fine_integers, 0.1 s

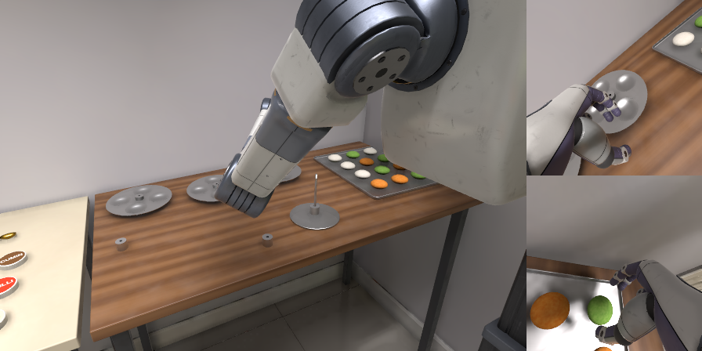R 471 -439 69, 0 0 -100, -51 -86 0, 66, tips 15 6 124, 24 87 125, 6 88 125, -10 40 66, -21 39 60. L 626 1 95, -5 -17 -98, -96 27 1, 45, tips 15 -14 124, 24 -74 125, 6 -73 125, -10 -40 66, -21 -39 59. Base. Camera -208 463 484, 83 -38 -42, -43 -90 -3
47135,-43851,6861,30280,-8262,-59,6602,1503,626,12431,2383,8686,12538,579,8769,12538,-1008,3993,6571,-2141,3911,5966,62626,147,9467,18108,-23864,1517,4478,1524,-1358,12426,2373,-7362,12531,617,-7311,12510,-1007,-4012,6620,-2138,-3931,5912,0,0,0

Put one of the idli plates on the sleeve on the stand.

47132,-43931,6817,30293,-8265,-64,6620,1509,594,12430,2383,8705,12537,583,8749,12536,-1011,3998,6548,-2073,3912,5993,67891,-962,9403,18550,-24449,823,4213,1527,-1730,12423,2373,-7057,12481,667,-7195,12461,-1014,-4011,6598,-2131,-3892,5832,-1,6,1
